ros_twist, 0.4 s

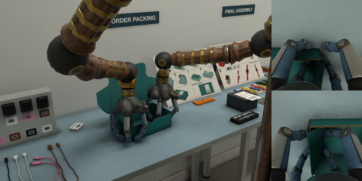R 662 -103 34, 4 6 -100, 66 75 7, 64, tips 0 -42 179, 42 0 179, 0 42 179, -42 0 179. L 588 107 26, -17 10 -98, -79 58 20, 42, tips 0 31 179, 31 0 179, 0 -30 178, -30 0 179. Base. Camera -293 558 590, 82 -46 -34, -50 -87 -4

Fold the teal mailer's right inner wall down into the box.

right_twist: {linear: {x: 0.004, y: -0.005, z: 0.020}, angular: {x: 0.32, y: 0.01, z: 0.02}}
right_gripper: {position: 0.064}
right_thumb: {thumb_x: 0.000, thumb_y: 0.000, thumb_z: 0.000}
right_index: {index_x: 0.000, index_y: 0.000, index_z: 0.000}
right_middle: {middle_x: 0.000, middle_y: 0.000, middle_z: 0.000}
right_ring: {ring_x: 0.000, ring_y: 0.000, ring_z: 0.000}
left_twist: {linear: {x: -0.001, y: 0.000, z: -0.015}, angular: {x: 0.00, y: 0.00, z: 0.00}}
left_gripper: {position: 0.073}
left_thumb: {thumb_x: 0.000, thumb_y: 0.000, thumb_z: 0.000}
left_index: {index_x: 0.000, index_y: 0.000, index_z: 0.000}
left_middle: {middle_x: -0.001, middle_y: -0.003, middle_z: 0.000}
left_ring: {ring_x: 0.000, ring_y: 0.000, ring_z: 0.000}
cmd_vel: {linear: {x: 0.000, y: 0.000}, angular: {z: 0.000}}
